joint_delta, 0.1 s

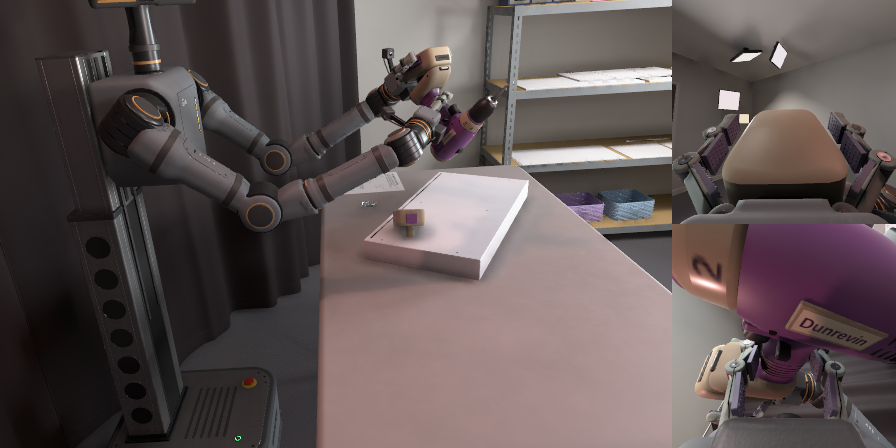R joints 45 -5 70 82 -56 46, 729 9 1116, 52 84 17, -25 34 -91, 49. L joints 45 -5 75 107 -45 101, 708 29 1239, 47 -67 57, -83 -56 2, 103. Torso joints 640. Camera 469 -1219 1357, -1 92 -39, 100 -2 -6

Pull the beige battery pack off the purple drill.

R502499507490493497485 L501501507469497526500
